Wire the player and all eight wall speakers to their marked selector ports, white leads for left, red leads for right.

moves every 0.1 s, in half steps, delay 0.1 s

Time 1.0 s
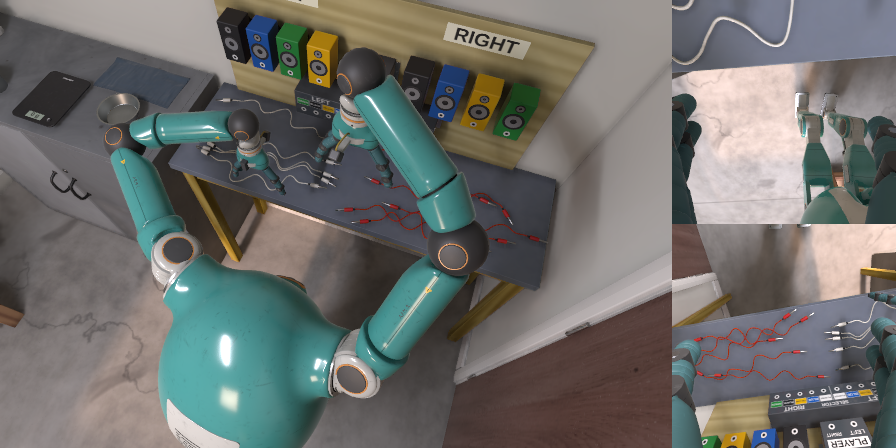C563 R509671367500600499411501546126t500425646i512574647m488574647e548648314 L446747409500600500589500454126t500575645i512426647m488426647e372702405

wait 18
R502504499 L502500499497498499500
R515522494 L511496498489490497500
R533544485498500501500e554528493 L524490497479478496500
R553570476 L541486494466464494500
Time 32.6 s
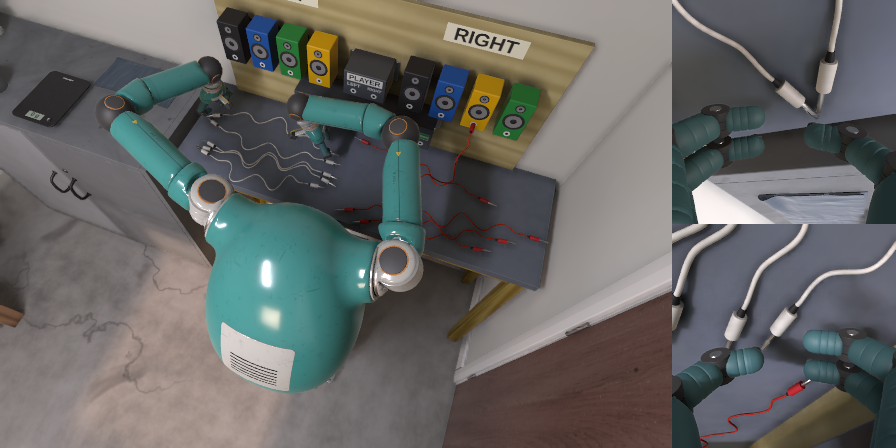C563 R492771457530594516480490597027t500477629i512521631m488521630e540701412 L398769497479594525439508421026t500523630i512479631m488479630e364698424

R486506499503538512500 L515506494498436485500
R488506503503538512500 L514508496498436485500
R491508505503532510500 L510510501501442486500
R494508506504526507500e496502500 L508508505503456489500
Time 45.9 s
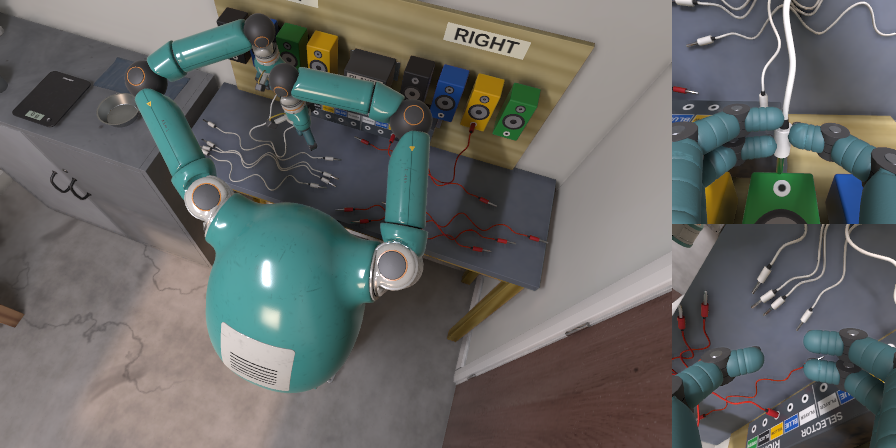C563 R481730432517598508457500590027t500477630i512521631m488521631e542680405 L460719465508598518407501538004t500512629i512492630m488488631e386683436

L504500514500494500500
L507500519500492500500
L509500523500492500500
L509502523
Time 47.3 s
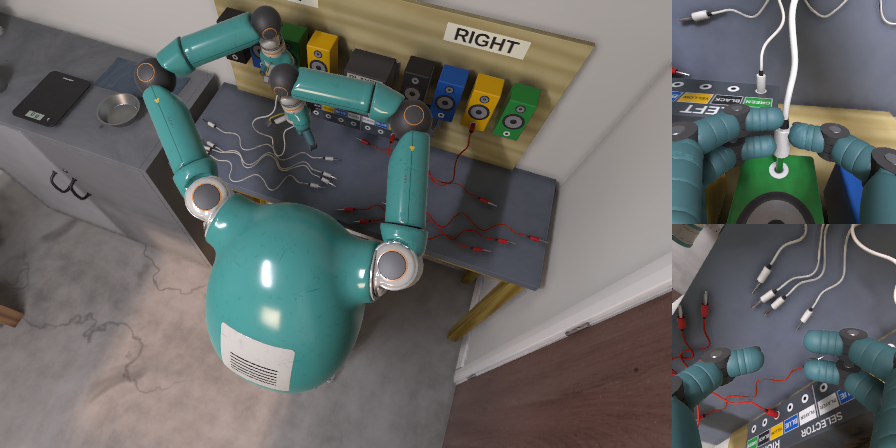C563 R481730432517598508457500590027t500477630i512521631m488521631e542680405 L463719473507598518405501532005t500512629i512492630m488487631e391683439

L508500525t500488493i500510495m500511494
L510500529t500487492i500511494m500512493
R501500502 L510500529t500486491i500511493m500513493
L507502524
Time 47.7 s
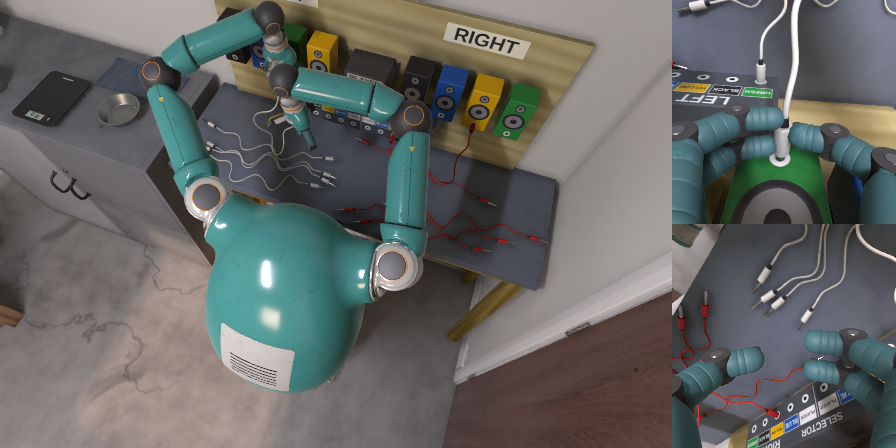C563 R480730432517598508457500590027t500477630i512521631m488521631e542680405 L465719477507598518405501532004t500511629i512492630m488487631e394684441

L505500516
hold
L502502511
L500502504
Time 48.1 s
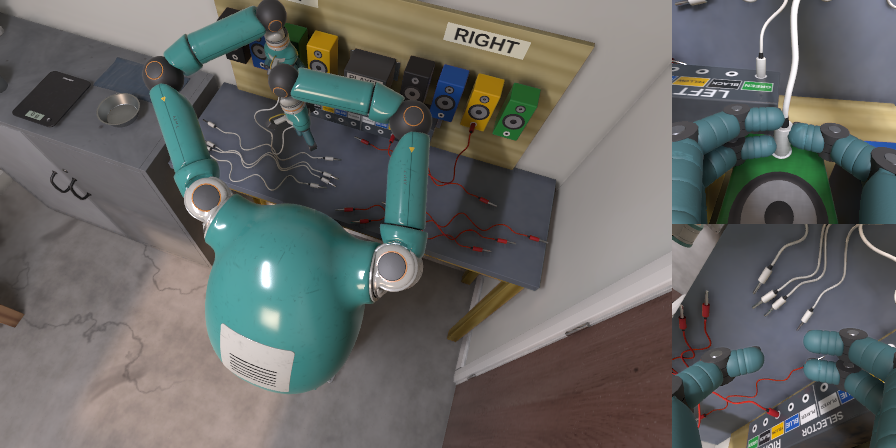C563 R480730431517598509457500590027t500477630i512521631m488521631e542680404 L466719478507598517405501532004t500511629i512492630m488488631e396684441

L498502501e497492495
hold
hold
hold
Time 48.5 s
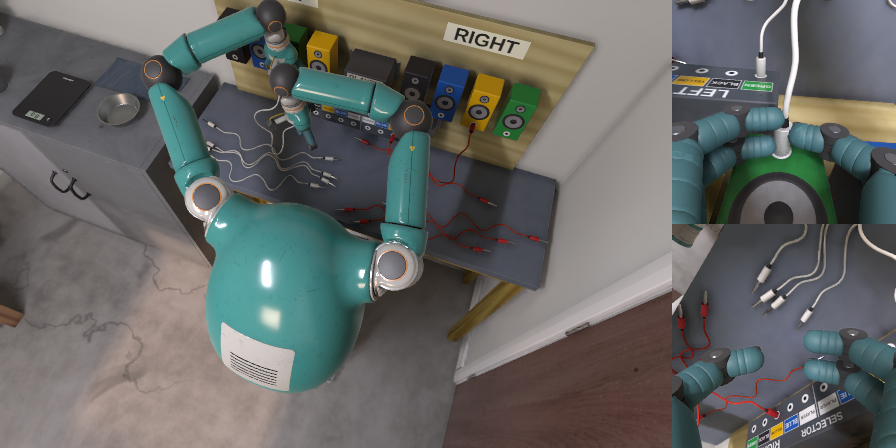C563 R481730432517598508457500590027t500477630i512521631m488521631e542680405 L465719478507598518405501532004t500511629i512492630m488487631e395683441

R501504502 Lt500489492i500509494m500511493
R501508506500502500500 L500502500t500497497i500500498m500503496
R503516510500504500500 Lt500507500i500491500m500495499
R504524511500506500500 L499500498t500511501i500489500m500492499
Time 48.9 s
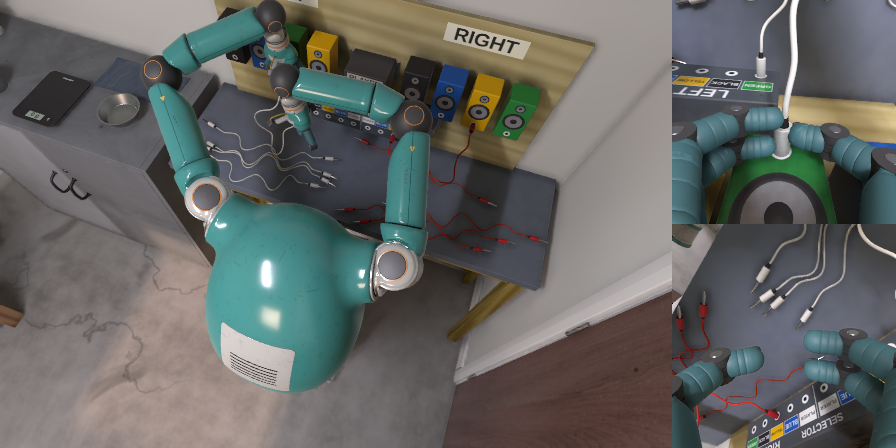C563 R481731433517598508458500591027t500477630i512521631m488521631e542680405 L465719478507598518405501532005t500512629i512491630m488487631e395683441

R507534516500510500500 L499496498t500512502i500487501m500491500
R510542520500514500500e501514506 L498490497t500507501i500492501
R512550523500518500500 L497484490t500502500i500496501m500497501
R512556528500522500500 L493478484
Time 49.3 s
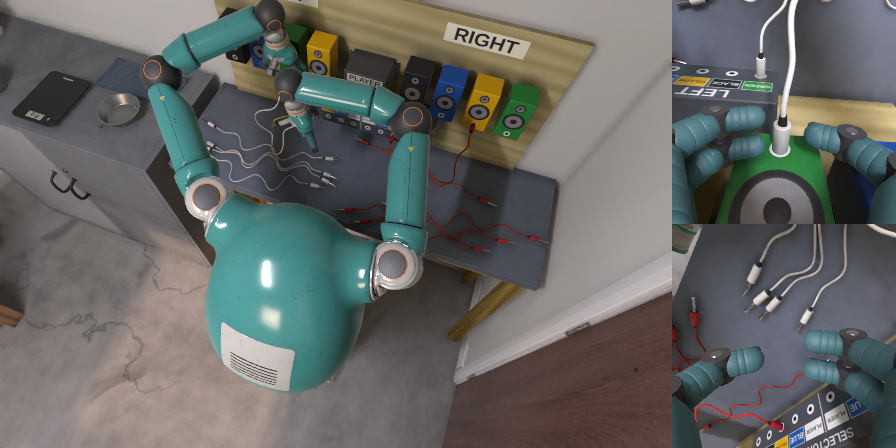C563 R483740436518598507466500594027t500477630i512521631m488521631e543683406 L465718477507598518405501532027t500523630i512479631m488479630e394683440

R513560530500524500500 L480478475500498500500m500501500
R514564531500524500500 L467484468500492500500i500501500m500501500
R513564530500526500500 L447494466498484501500
R513564530500526500500 L430504472498474501500
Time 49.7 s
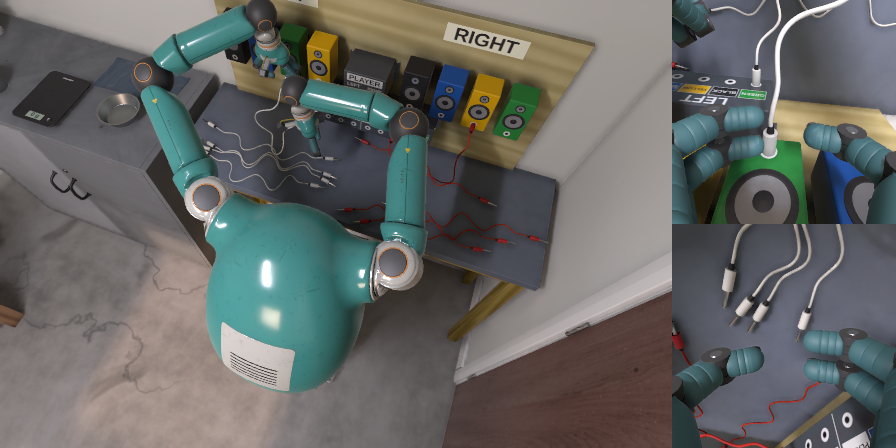C563 R486753443519598503484500599027t500477630i512521631m488521631e543691409 L459714472506598518404501528026t500522630i512479631m488479631e390682438

R511558526500522500500 L415520486500462500500
R510554524500520500500 L404536499500454500500
R508548521500518500500e496524505 L401554510500452500500
R507542516500514500500e495516503 L405568517498452501500
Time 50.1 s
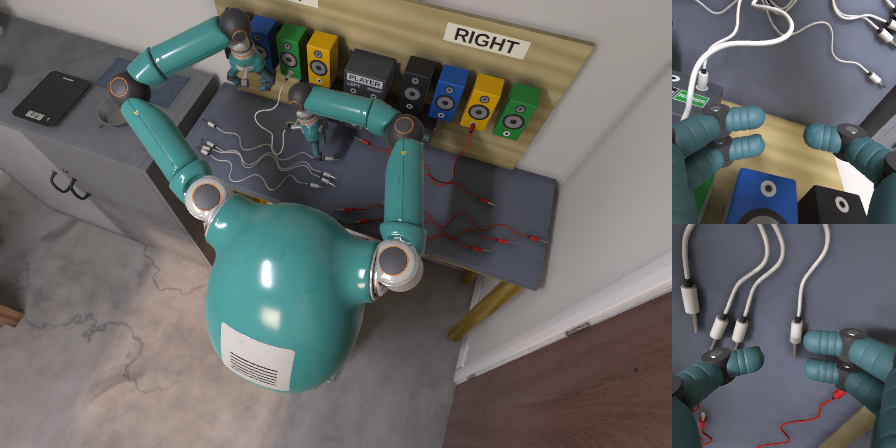C563 R488766448519598499501501600027t500477630i512521631m488521631e542699411 L440719470501598519400502498026t500522630i512479631m488479631e377685430

R506530515502510499500e497514502 L413580519498454501500
R504524511500508500500 L421588519501456502500
R503518505500504500500 L423594520501456502500
R502508503 L424594522500456500500
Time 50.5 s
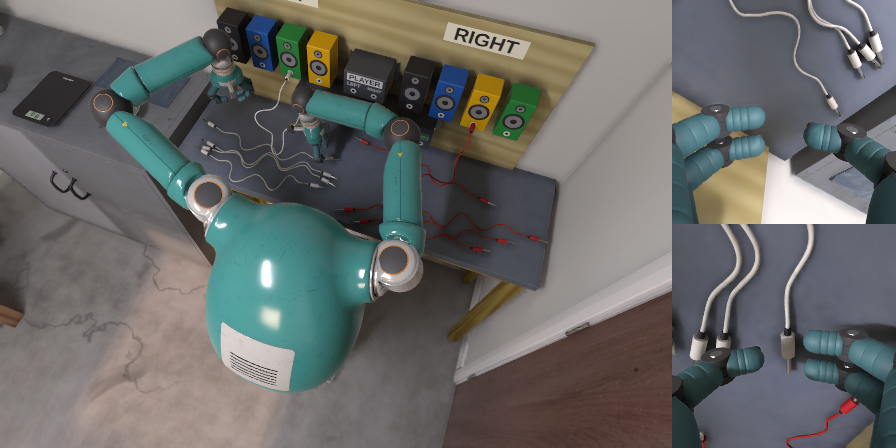C563 R490773451520598498508501600027t500477630i512521631m488521631e541703412 L421738474494598518407501464026t500522630i512479631m488479631e365691421

R501502502 L429592521500458500500
L433590521501460502500
L442584523503462501500
L453574523502468499500
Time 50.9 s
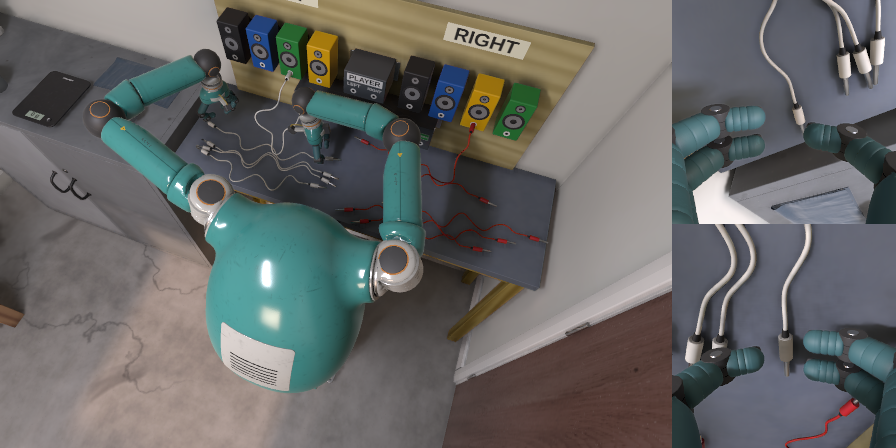C563 R490773451520598498508500600027t500477630i512521631m488521631e541704412 L406758479489598515423501436026t500522630i512479631m488479631e361695417

L466558518500476500500
L480544514501484502500
R500500500 L490528511
L496516505500498500500
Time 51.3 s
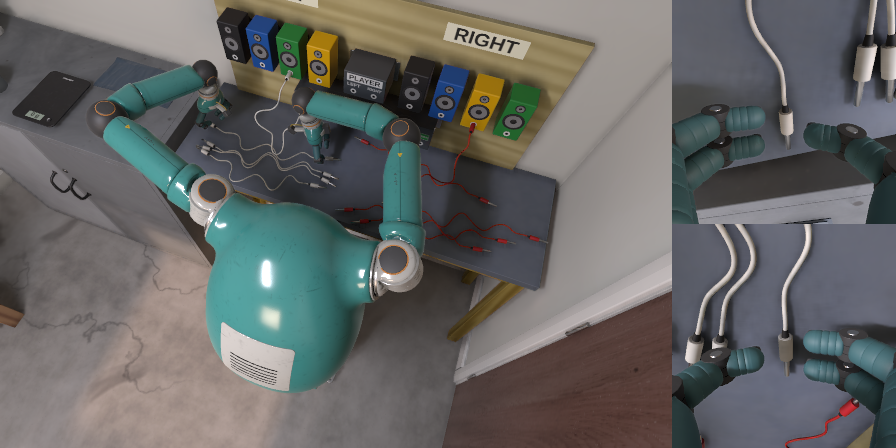C563 R490773451520598498508500600027t500477630i512521631m488521631e541704412 L399770483486598513435501424026t500522630i512479631m488479631e361697418

L498508501
hold
hold
R505510501 L495508503502492499500
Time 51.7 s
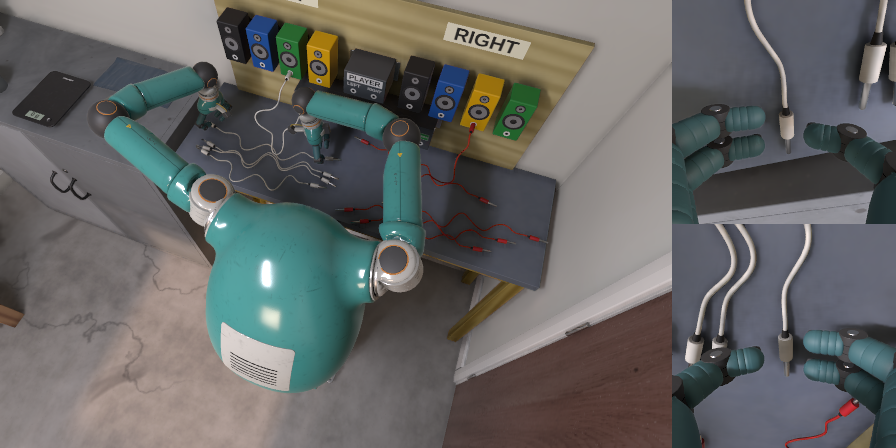C563 R490773451520598498508500600027t500477630i512521631m488521631e541704412 L399772484486598513435501424026t500522630i512479631m488479631e361698419

R513522502500502500500 L488520507502486499500
R514532501 L488530507500486500500
R512534500 L492534507500490500500
R507528500 L495528503500494500500e508500509
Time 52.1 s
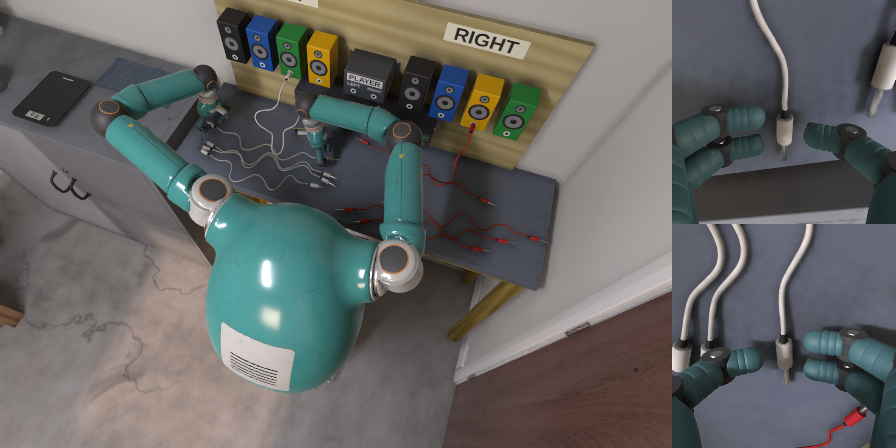C563 R492778451520598498509500600027t500477630i512521631m488521631e542706412 L397776485486598512442501418026t500522630i512479631m488479631e362699420

R503520501 L498518501
R500510500 L500508500
Li500499500
hold
Li500498501
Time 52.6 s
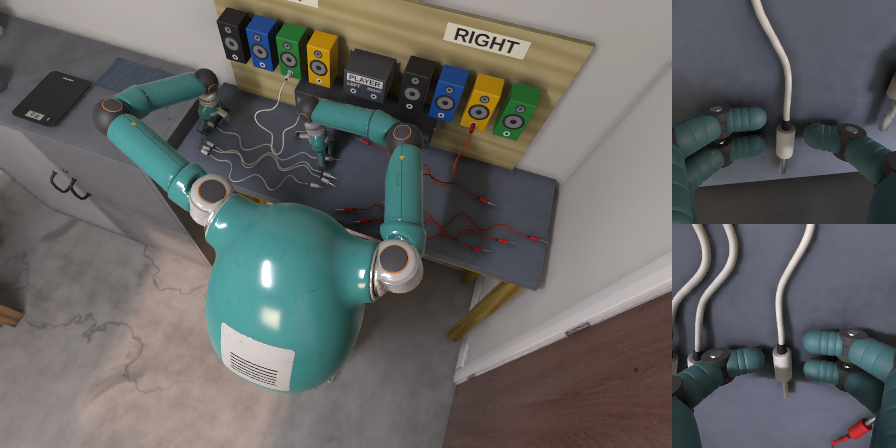C563 R493781451520598498509500600027t500477630i512521630m488521631e543708413 L396780485486598512444502417025t500522630i512480630m488479631e362699421

Rt500505500i500497501m500495500 Lt500496500i500503501m500504500
Rt500506500i500496501 Lt500495500m500505500
Ri500496501m500495500 Lt500495500i500504501m500505500
Rt500504500i500496501m500495500 Lt500496500i500504501m500505500
Ri500496501m500495500 Lt500497500i500504501m500505500
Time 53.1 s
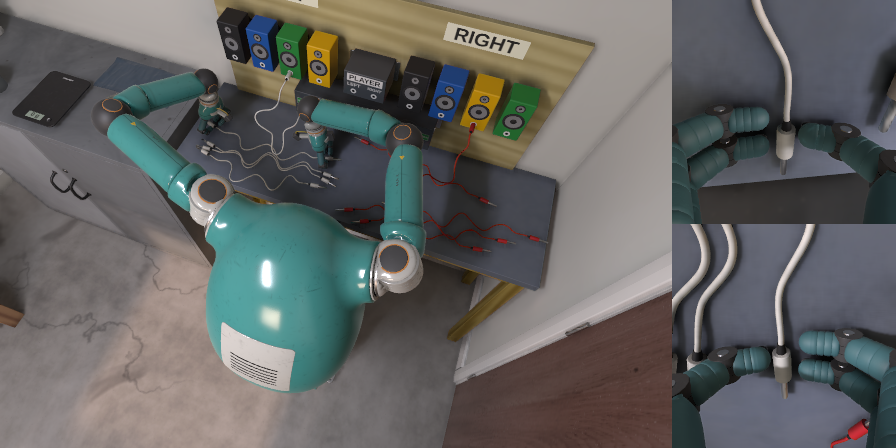C563 R493781451519598498509500600018t500482630i512518630m488517631e543709413 L397780485486598512444502417018t500518630i512482629m488483631e362699421

Rt500502500i500496501m500495500 Lt500497500i500504501m500505500
Rt500503500i500496501m500495500 Lt500497500i500504501m500505500
Rt500504500i500496501m500495500 Lt500496500i500504501m500505500
Rt500499500i500496501m500499500 Lt500501500i500504501m500501500
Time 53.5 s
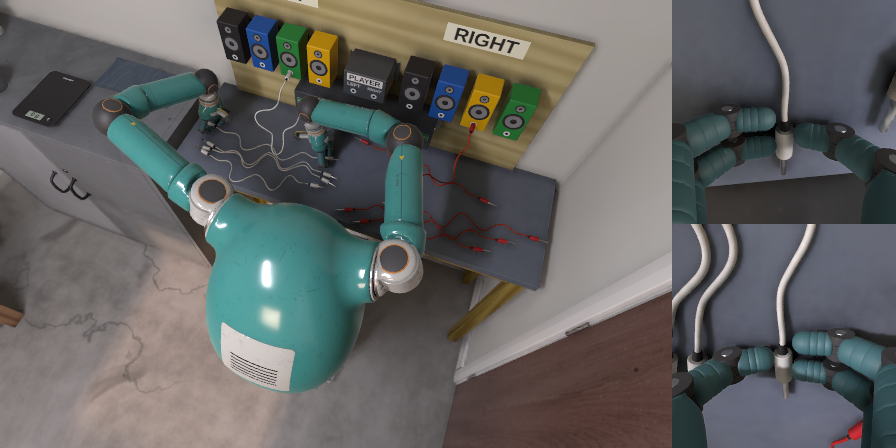C563 R493781451519598498509500600011t500485630i512513630m488512631e543709413 L397780485486598512444502417010t500515630i512487629m488488631e362699421

Rt500498499i500496501 Li500504501m500500499
Ri500496501 Li500504501
Ri500496500m500500499 Li500504501
Ri500496501 Li500504501
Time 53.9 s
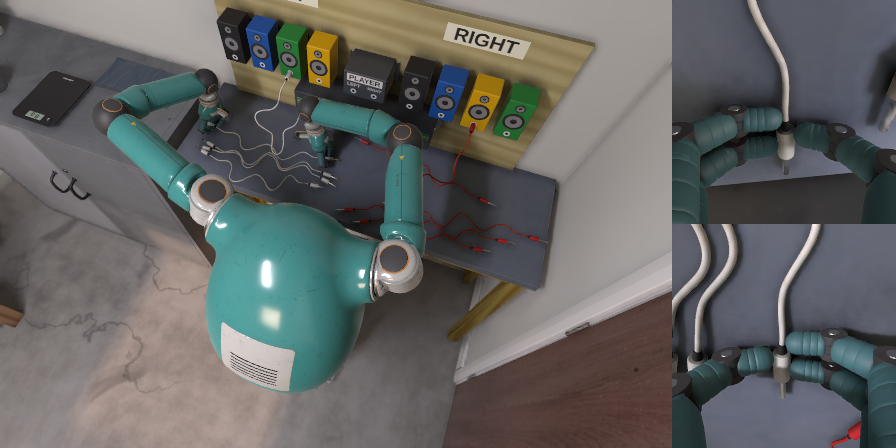C563 R493781451519598498509500600009t500484630i512509630m488511631e543709413 L397780485486598512444502417009t500516630i512491630m488489631e362699421

Ri500496501 Li500504500
Ri500496501 Li500504500
Rt500502500i500500501 Lt500495498i500501499m500502499
Rt500507497i500497498m500495498 Lt500490495i500505497m500506497
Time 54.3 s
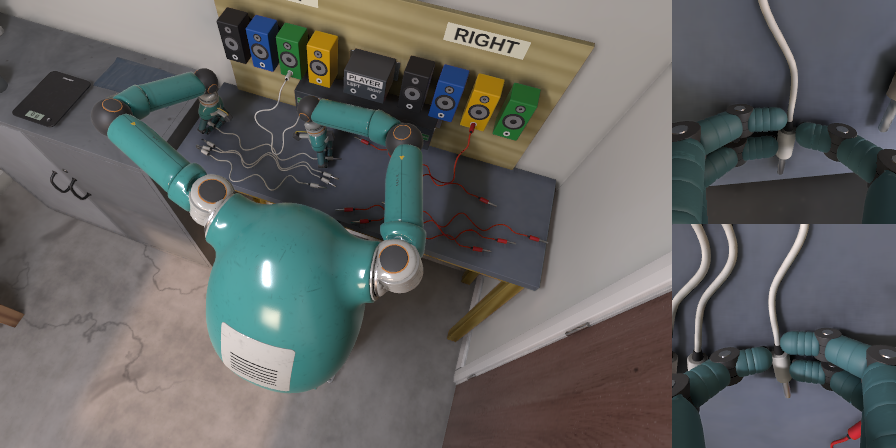C563 R493781451519598498509500600008t500483630i512506630m488511631e543709413 L397779485486598512444502417008t500517630i512494630m488489630e362699421

Rt500513494i500493496m500491496 Lt500485492i500508495m500510495
Rt500516491i500490494m500488494 L499502498t500485491i500510494m500511494
R499498498 L499498498
R499492498i500489494 L499492498i500511494m500511494
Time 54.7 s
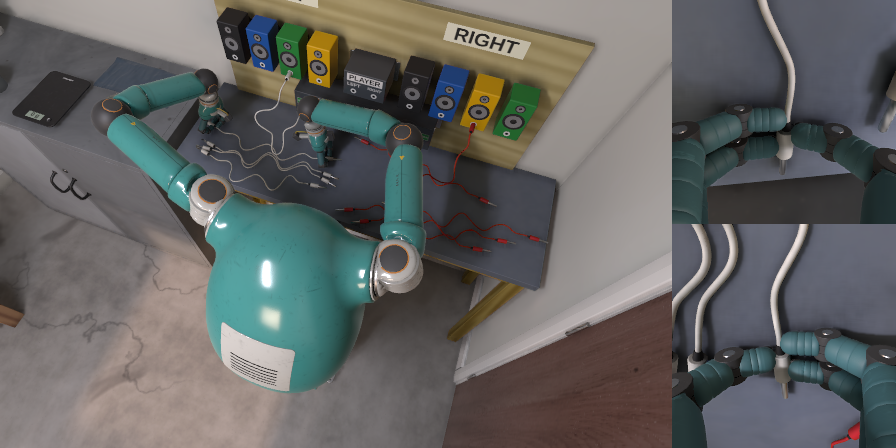C563 R493781451519598498509500600005t500486629i512506630m488510631e543709413 L397780485486598512444502417004t500513629i512493630m488489630e362699421

R500480496500498500500t500513492i500490494 L497482495501502502500t500488493i500510495
R497470490500496500500t500510494i500491495m500491495 L496474489501504502500t500490494i500508496m500509496
R493458481501490502500 L496468477500510500500
R491448473503484501500e512462493 L493462465499518498500
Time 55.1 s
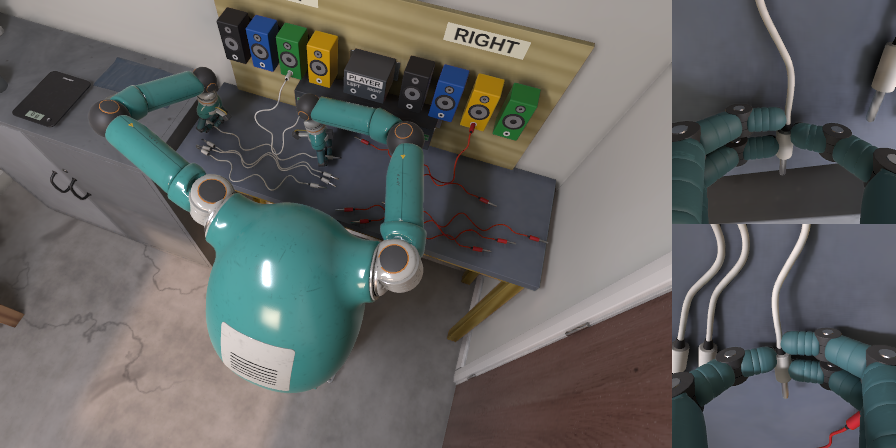C563 R492778450520598498508500600005t500487629i512506630m488510631e544706412 L396776484485598512442502418004t500513629i512493630m488489631e361698419

R486438464504474500500i500491495e510450489 L493454453500528500500i500509495
R481428456504464500500 L495444445498536501500
R477416449507456500500 L500432444498544501500
R475410450507450500500 L507424449497548499500t500489494m500509495
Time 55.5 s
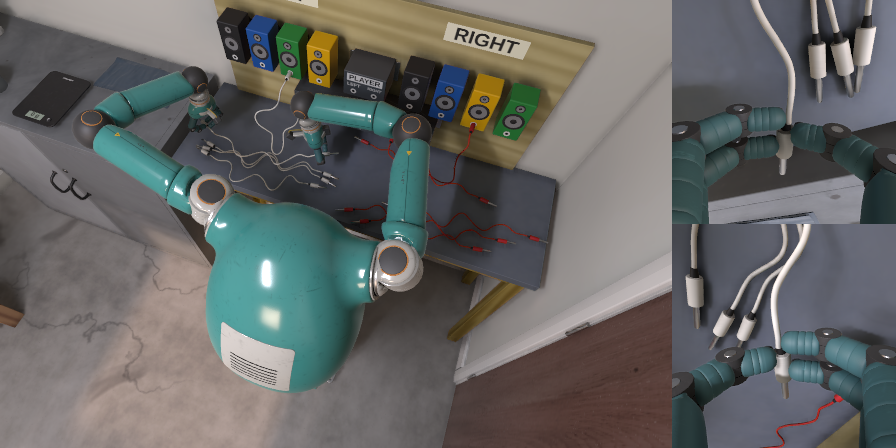C563 R489764443519598505488497599005t500487629i512506631m488510631e546696410 L394766474488598515427502431004t500513629i512493630m488489631e355696408

R471402459507446503500 L516416456497550499500t500488493i500511494m500511494
R467400475507442503500t500512493i500490494m500490494e504448479 L523412465500552500500t500487491m500512493
R470412504508440505500t500513492i500489494m500489494e500460484 L531410477500552500500t500486491i500512493
R472434528506440506500t500512493 L536410490498550501500
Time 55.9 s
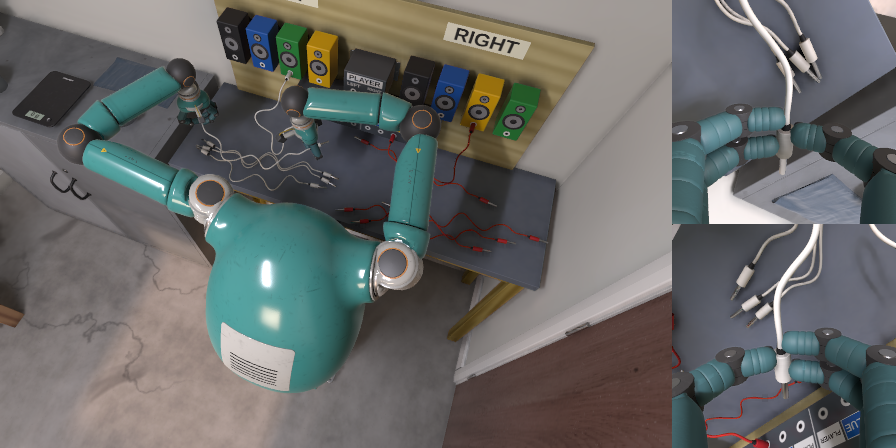C563 R483743435512598518450490586005t500487629i512506631m488510631e548685406 L398748464494598519407502464004t500513629i512493631m488489631e351696398

R481472551506442506500t500511494i500491495m500490495 L544414507498550501500
R489512564506446506500 L547422521497550499500
R494542564504454507500 L548432537497550499500t500487492i500511494m500511494
R498560555503462505500 L546444547500546500500t500488493i500510494m500510494
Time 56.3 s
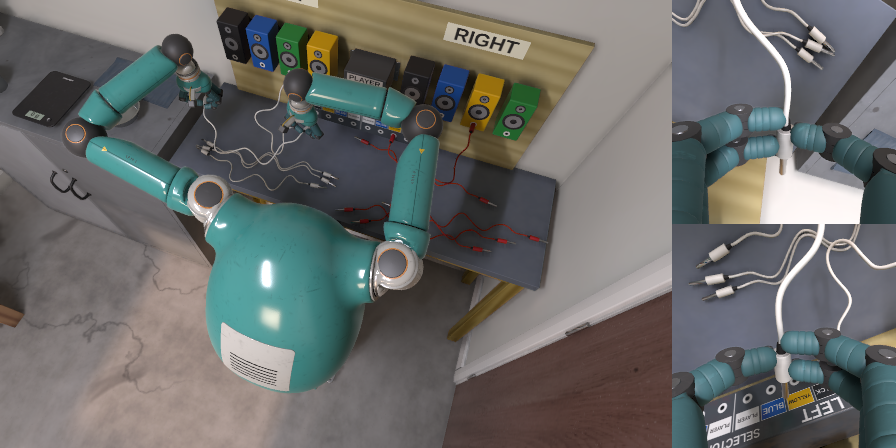C563 R478736445498597524419484556005t500487630i512506631m488510631e550686406 L407729464501598519400501502004t500513629i512493631m488489631e354694404

R499566545502470503500 L541462553500538500500t500490494i500509495m500509495
R500560535502478503500e508540509 L533476552500532500500
R500548528502486503500e504530507 L524490544500522500500
R500536523503492501500e500522504 L516496535501512502500
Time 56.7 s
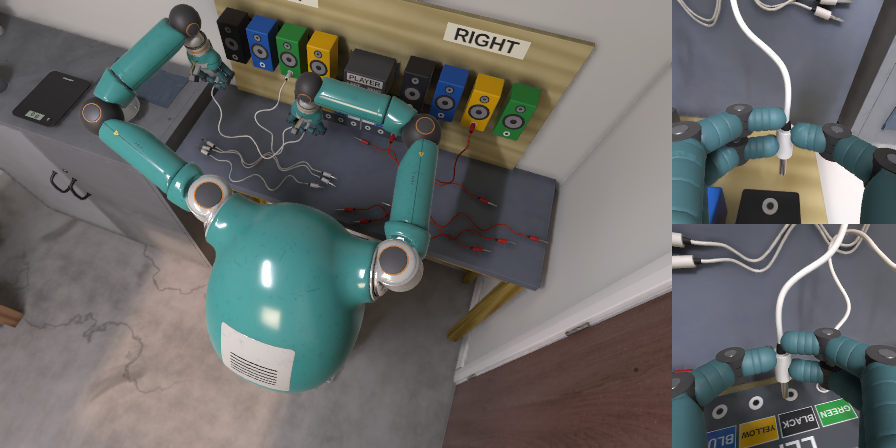C563 R477749455489596524408481535005t500487630i512506631m488510631e552697409 L416719475507598517405501532004t500513630i512493631m488489631e362691417

R500524516 L510500524
R500512512500498500500 L504502514502502499500
R500506504 L501502506
hold
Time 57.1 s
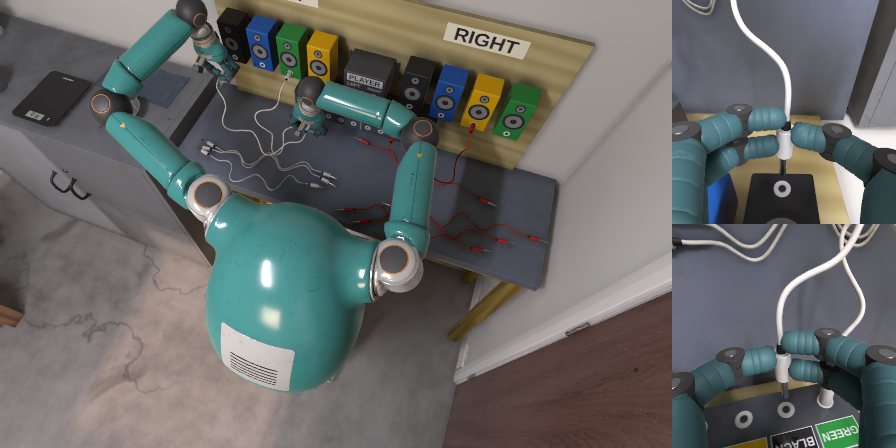C563 R477755459488596524407480531005t500487630i512506631m488510631e551701410 L418719481508598517407501538004t500513630i512493631m488489631e365690421

R500500500
hold
hold
hold
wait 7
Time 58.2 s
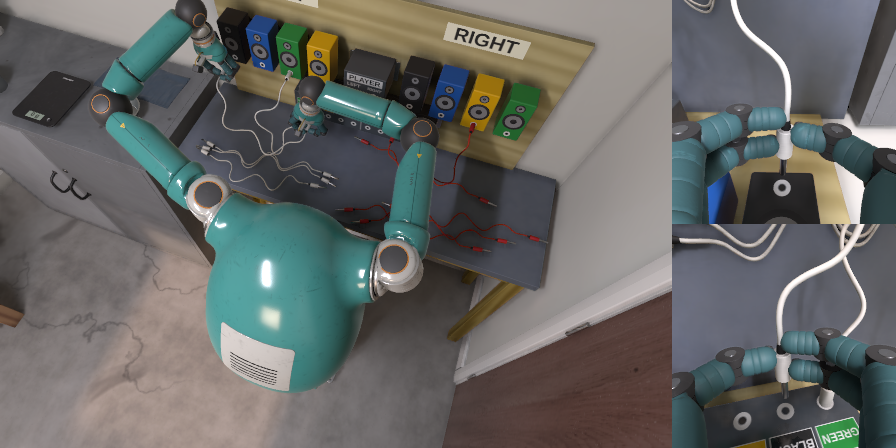C563 R477755459487596524407480531005t500487630i512506631m488510631e551701410 L419719481508598518407501538004t500513630i512493631m488489631e365690421

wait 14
R501500506500502500500 L503500505500498500500
R504500514500504500500 L507500512498496501500
R506500522498504501500 L510500520498496501500
R508500525498504501500 L512502523498496501500e515494514
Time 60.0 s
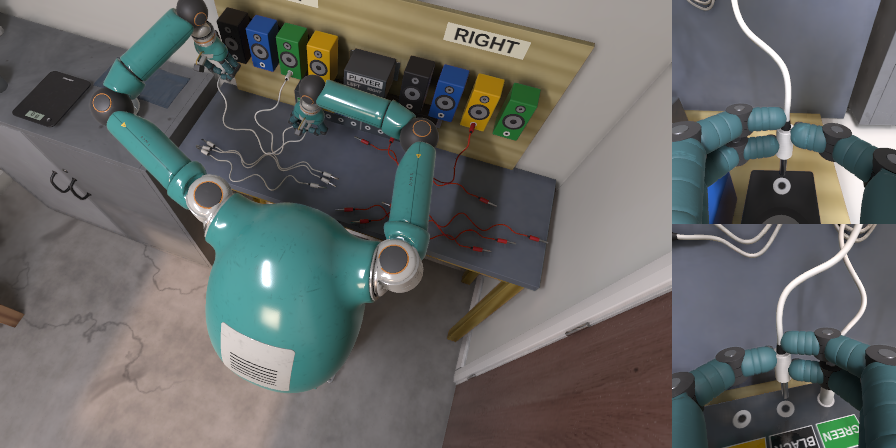C563 R478755460488596524408480533005t500487630i512506631m488510631e551701410 L419719482508598517407501536004t500513630i512493631m488489631e366690422

R508500521 L508500521e514492512
R507500516 L506498518
R505500513 L503500512
R503502510 L502502508
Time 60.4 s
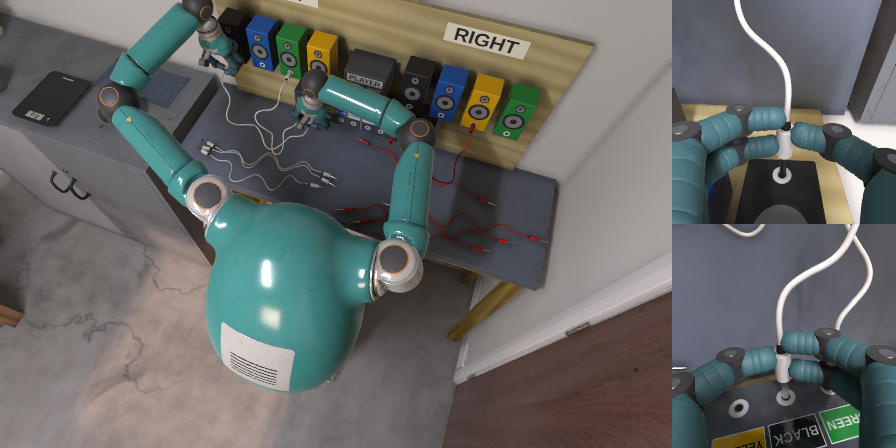C563 R479755465488596524408480534005t500487630i512506631m488510631e550702411 L421719487507598517406501535004t500513630i512493631m488489631e370689426

L502500503
hold
hold
L500500500
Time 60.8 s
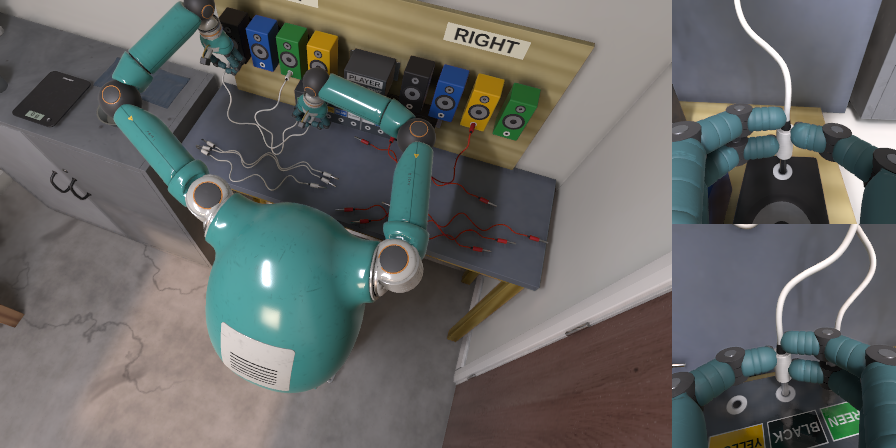C563 R480755466488596524408480534005t500487630i512506631m488510631e549702411 L422719488507598517406501535004t500513630i512493631m488489631e371689426

hold
R501500502
R501500506 L501500506
R504500511 L505500513
R507500519 L507500519
R509500527i500490494 L508500525
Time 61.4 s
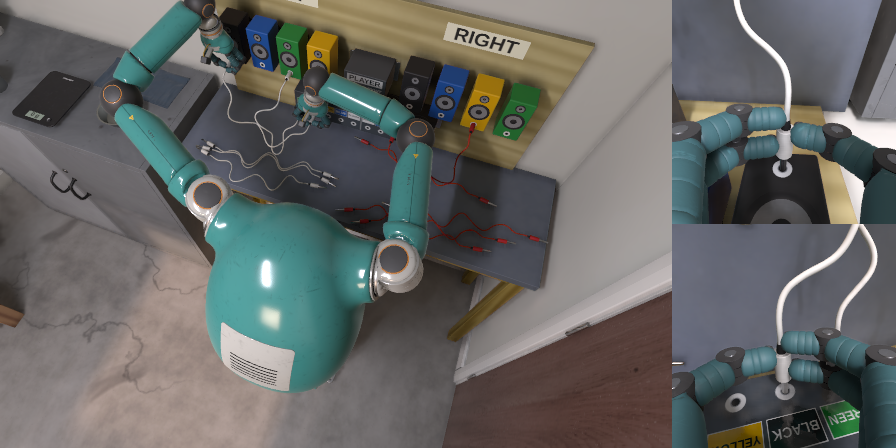C563 R480755467488596524408480534005t500487630i512506631m488510631e549702411 L422719489507598517406501535004t500513630i512493631m488489631e371689427

R511500531t500513492i500489493m500489493 L510502529t500488493i500510494m500510494
R514500531t500514491i500488493m500488493 L510502529t500487492i500511493m500512494
R513500530t500515490 L509502527t500486491i500513493m500513493
R508502521 L507502519
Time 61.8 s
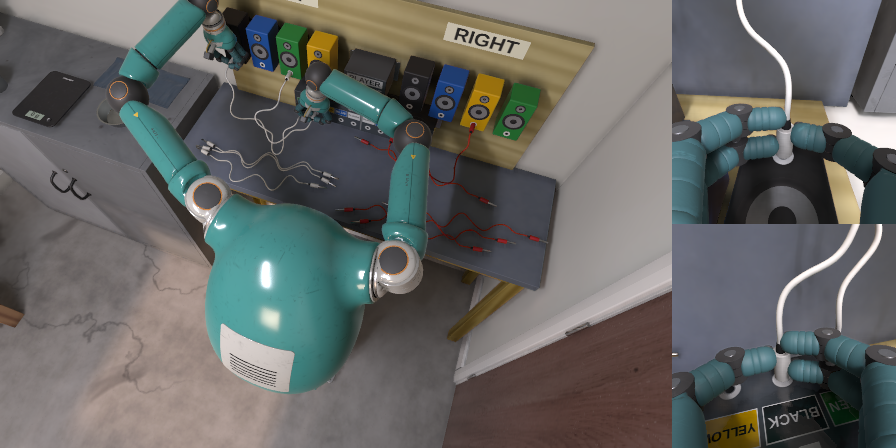C563 R481755471488596524408480534004t500486630i512506631m488510631e547703411 L423719493507598517406501535004t500513630i512493631m488489631e375689430

R507502516i500488493 L504502514
R505502513 L503502510t500485491
R505500509 L501502506
R503500505 L501502502
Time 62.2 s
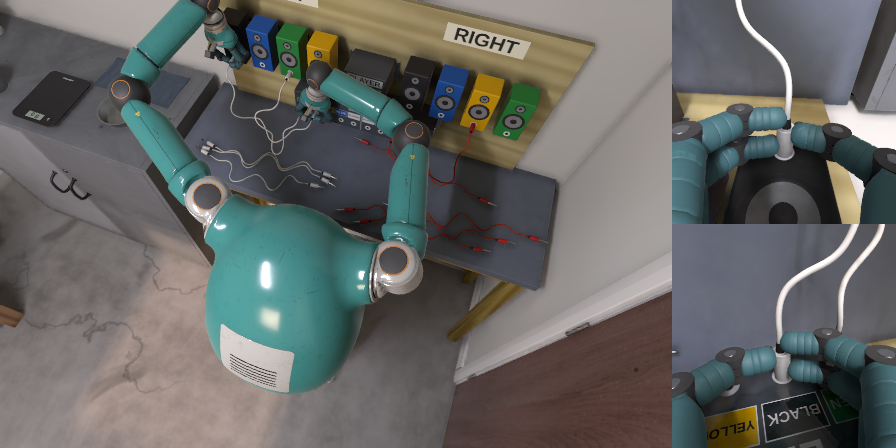C563 R482755472488596523408480534004t500486630i512506631m488510631e547703411 L424719494507598517406501535004t500513630i512494631m488490631e375689431

R502502503 L501502502
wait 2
Rt500513491i500490493m500489493 L501502502t500487491i500510493m500511493
R502502503t500505496i500500497m500498496 Lt500496497i500501497m500502497
Rt500495499i500510499m500508499 L500502500t500505499i500490499m500493499
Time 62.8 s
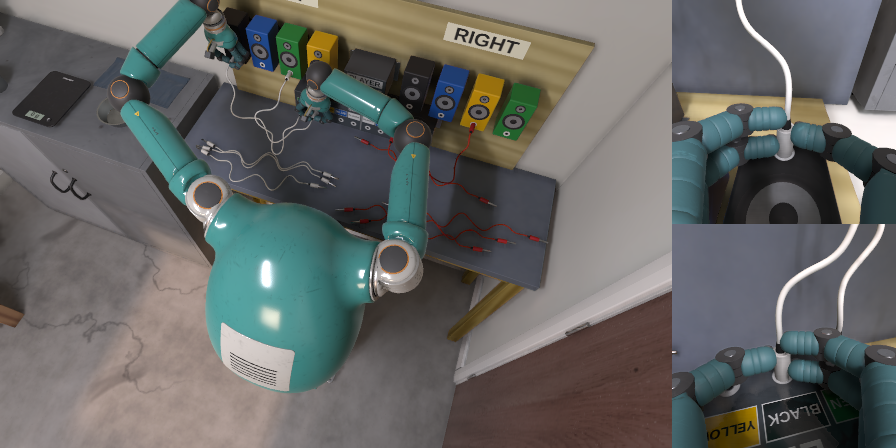C563 R482755472488596524408480534004t500486630i512506631m488510631e547703411 L424719493507598517406501535004t500513630i512494631m488490631e375689430

R501500502t500491501m500511500 Lt500509501i500487500m500490500
R501496502t500490502i500513501m500512501 L500496500t500511501i500487499m500488500
R501490497t500493501i500510501m500507501 L498490497t500508501i500491500m500493500
R501484490t500498500i500506501 L497484490t500503500i500496500m500497500
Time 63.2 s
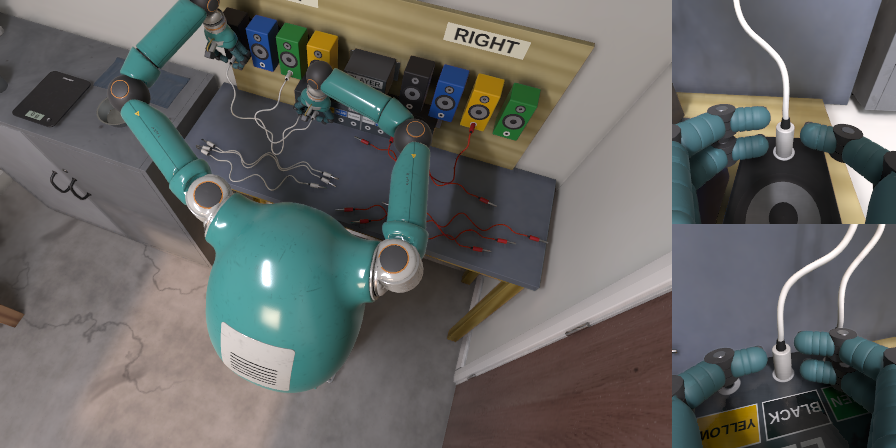C563 R482755472488596524408480534023t500478630i512517630m488520631e547703411 L424718493507598517406501535024t500522630i512481630m488480631e375689430

R500478484500502500500t500500499 L493480484500498500500t500500499
R498474478500510500500e506472494 L487480470500492500500
R496472470499516498500e501470495 L480486458500484500500t500499500
R494474462498526497500m500499500e497474495 L473496446500472500500
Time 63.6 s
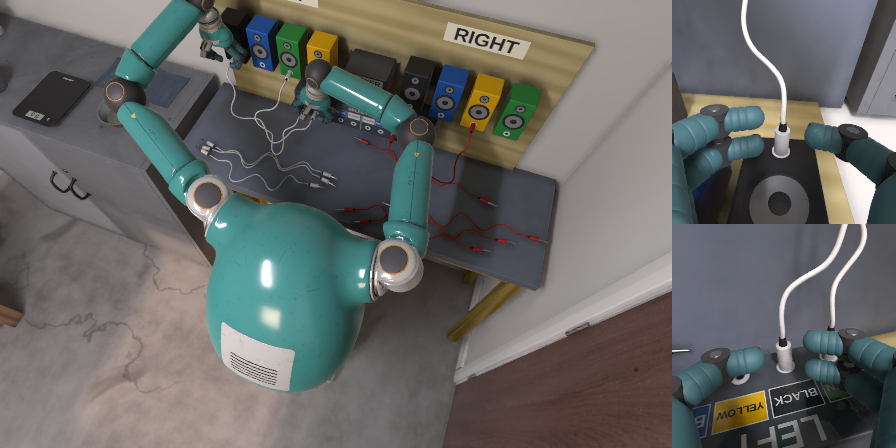C563 R482750468489596525410480539027t500477630i512521631m488522631e549700410 L421714488506598517405501531027t500523629i512479630m488478631e373688428

R496476458498536497500e494470494 L466508439500460500500
R500484456497544495500 L463520438500448500500
R501492455496548493500 L461526442500438500500
R501502455495550496500 L462528448500434500500
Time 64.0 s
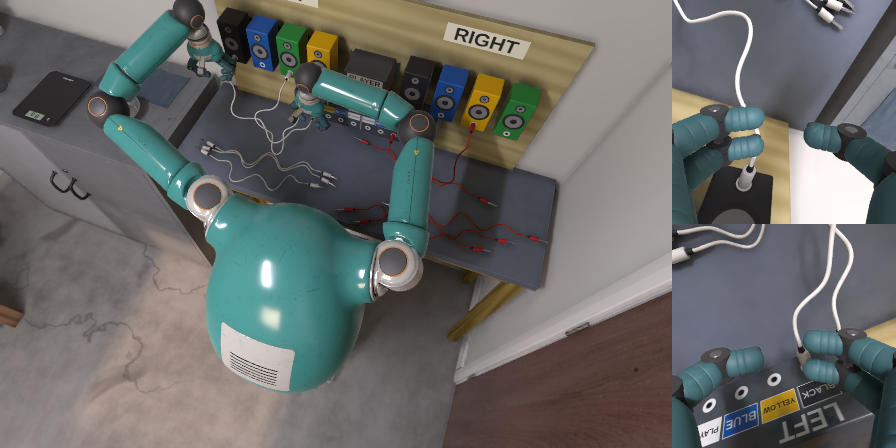C563 R481745459500597525424484563026t500477629i512521631m488521631e548693409 L414717475500598519400501497026t500522630i512479630m488478631e364690419

R503510459495550496500 L464532454500434500500
R507518461493550497500 L467534459500434500500
R508524463493552497500 L467536464500434500500
R512528465493552497500e491500501 L470546469500436500500
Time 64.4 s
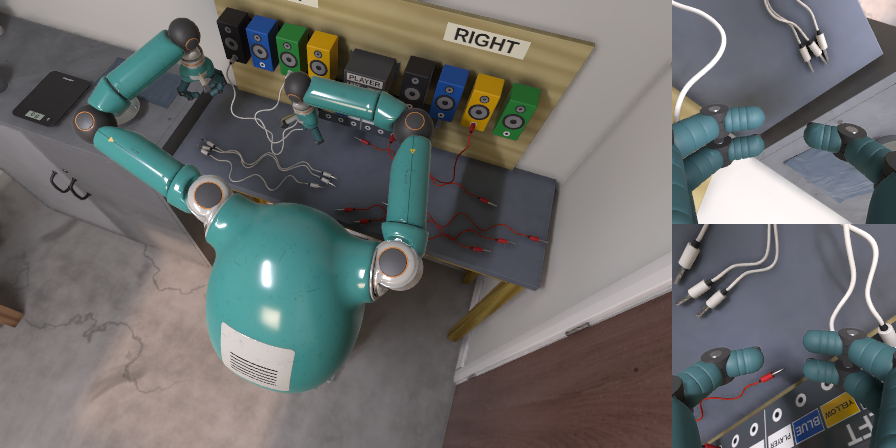C563 R483748449511598519453488587026t500477629i512521631m488521631e545691409 L405724466491598517414501450026t500522630i512479630m488478631e358692411

R511526468493550497500e495500499 L472558472500440500500
R512526470493550500500e497504499 L478572478500446500500
R511528472493550500500 L484584484499454498500e490512483
R513530476493548500500 L487586489500464500500e490516487
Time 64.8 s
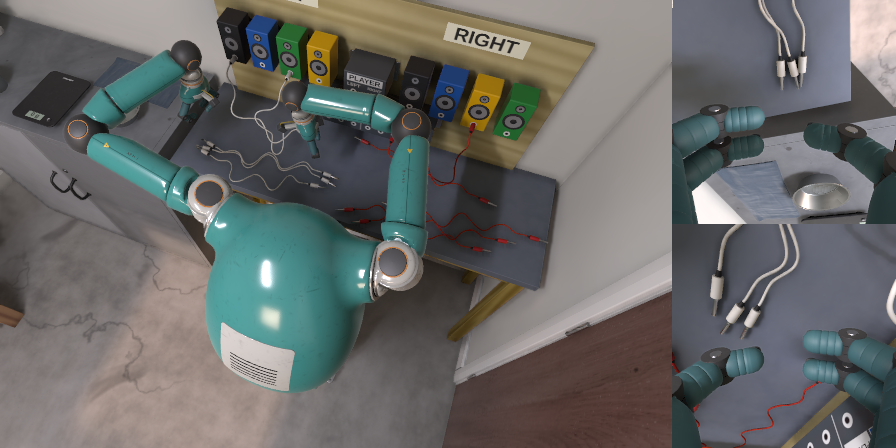C563 R485753442518598509489493599026t500477629i512521631m488521631e544692409 L400738460485598511443501418026t500522630i512479630m488478631e354694404

R513536478493548500500 L491586493500472500500
R511538484496544500500 L493578497500480500500
R510546489496538500500 L495572496500484500500
R508548493496530500500 L497564499500486500500
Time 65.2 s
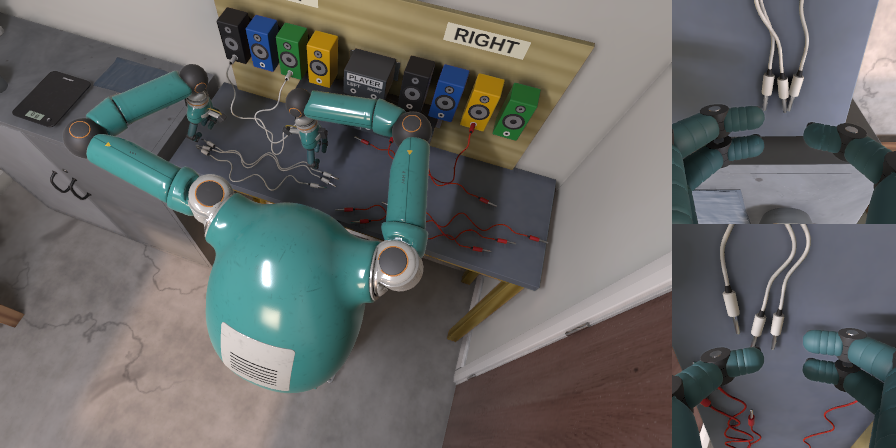C563 R488762437520598498524497597026t500477629i512521631m488521631e545696410 L398757459483598508461501408026t500522630i512479630m488478631e353696403

R507544496497524502500 L498558501502490499500
R507538500498518501500 L499548503502492499500
R505530501498512501500 L499538503
R501520502498506501500 L499526503500498500500
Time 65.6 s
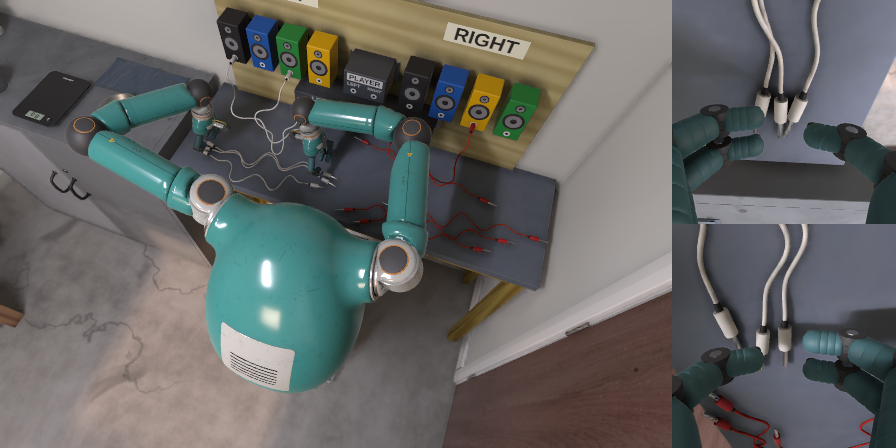C563 R490771437518598492540500592026t500477629i512521631m488521631e547702411 L397769459483598507468501405026t500522630i512479630m488478631e354696405

R499512503 L501514502
R501506502500502500500 L500506500
hold
hold
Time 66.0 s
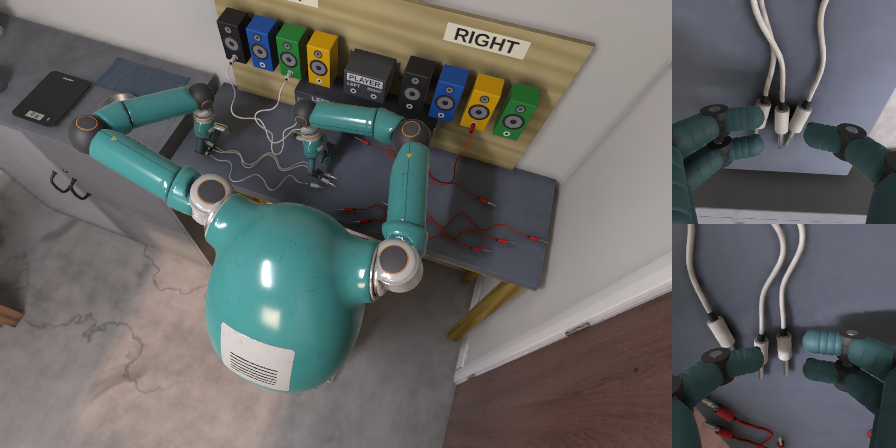C563 R490773437518598491542501591026t500477629i512521631m488521631e547704411 L397771459483598507469501405026t500522630i512479630m488478631e354696406

hold
R501504502493500504500 L484510489512506505500
R504508502485500506500 L471520478523512507500
R505516501480498510500 L470522473528512509500
R504522502478498511500 L481520479527510507500
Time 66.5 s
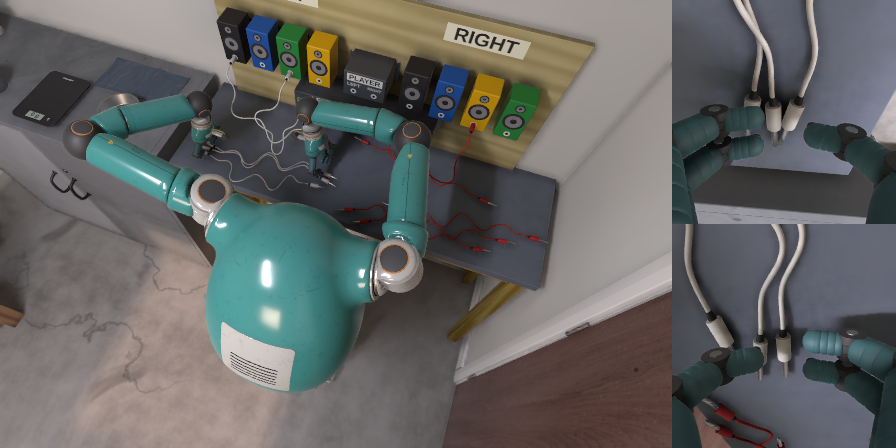C563 R490774437515598486542506590026t500477629i512521631m488521631e547706412 L394774457480597516464508407026t500522630i512479630m488478631e352696400

R504526502485500506500e501522502 L490518487519508505500
R503524505497498502500e497510502 L494514494511506503500
R504516511505490497500 L488510495
R508510518510482497500 L483508494
